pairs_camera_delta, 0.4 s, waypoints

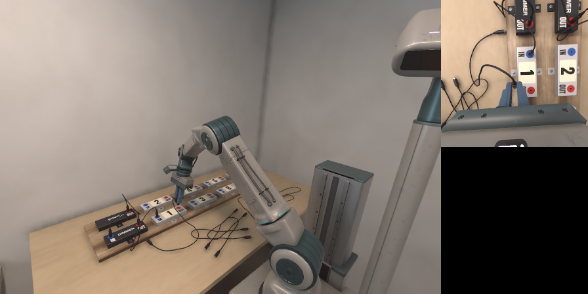R -195 243 963, -21 97 13, -71 -25 66, 10. Base. Camera 646, 4 -95 -30

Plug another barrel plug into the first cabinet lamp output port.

position x=-6 y=+3 z=+58 rotation rx=-11.9 ry=+1.3 rz=+13.7 grip=-10 | base forward=+0 left=+0 turn_left=+0.0
